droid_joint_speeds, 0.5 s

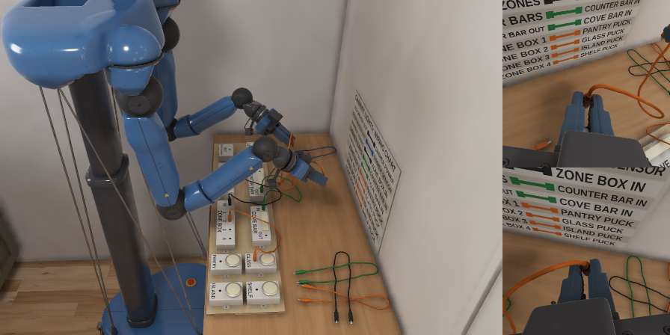R joints -9 1 126 -1 -73 -14, 573 -141 255, 80 11 -60, 28 -94 21, 10. L joints -9 -9 133 19 -68 -22, 502 77 257, 73 -43 -52, -53 -85 -5, 9. Torso joints 788. Base. Camera 309 -1150 1059, 4 80 -60, 100 -4 1

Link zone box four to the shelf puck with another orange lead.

[0.03, 0.02, 0.00, 0.04, -0.04, 0.38, 0.99, -0.04, 0.14, -0.03, -0.15, -0.23, 0.21, 1.00, 0.000, 0.000, 0.000, 0.000]
